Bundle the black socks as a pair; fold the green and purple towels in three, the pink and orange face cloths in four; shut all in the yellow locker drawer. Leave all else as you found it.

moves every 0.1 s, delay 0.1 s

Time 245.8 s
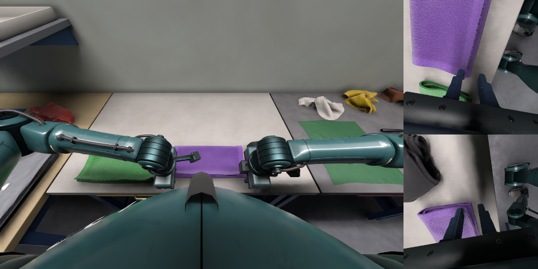C550 R539622304500598519500519402030e613558288 L476622304500598519499519402030e401558299 E500550

R500473500494500500500 L500473500494500500500
R501470501495500500500 L499470501495500500500
R503469504495500500500 L496469504496500501500
R507470507496500500503 L493470507496500501503
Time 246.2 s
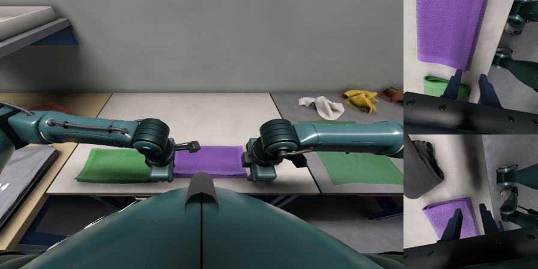C550 R539612304500599510500510401034e614553289 L475612304500599510499510401034e400553300 E500550

R512470511497500500500 L488470511496500500500
R518469514497500500500 L484469515497500500500
R522469517497500500500 L478469518497500500500e484478489
R526468521497500500503e512480487 L475468521497500500503
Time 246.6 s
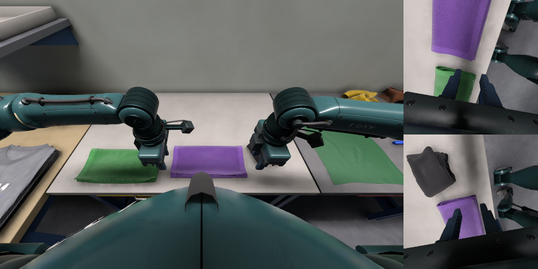C550 R544599308500600505500505400037e617546287 L471599308500600505499505400037e396546298 E500550

R529467524497500500500e511482487 L471467525497500500500
R530468524497500500500 L471468525498500500500
R520480515 L481480516
L493493506
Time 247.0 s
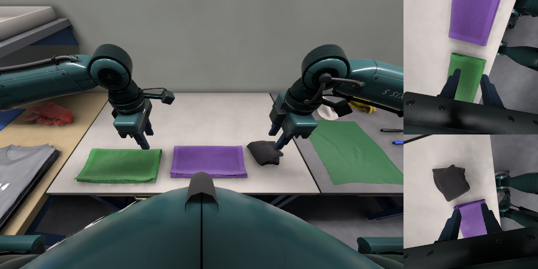C550 R555585317500600501500501400040e622539282 L460585318500600501499501400040e389538293 E500550

L499500500
hold
R500500500
R500500500
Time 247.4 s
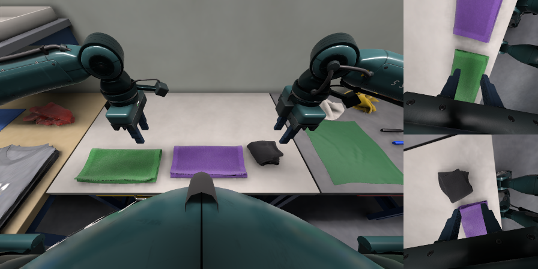C550 R557584319500600500500500400040e622539281 L458583319500600501499501400040e388537292 E500550

B497499500
B489497500
B478493500
B465489499
